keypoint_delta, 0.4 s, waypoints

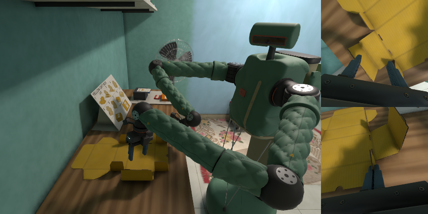R 20 644 899, -77 64 5, 1 -8 100, 2. L -101 556 649, -14 99 -5, 74 14 66, 64. Base. Camera 689, 0 44 90, 100 0 0

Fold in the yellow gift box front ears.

R477480501530529503529530494 L505503507504503489475494515
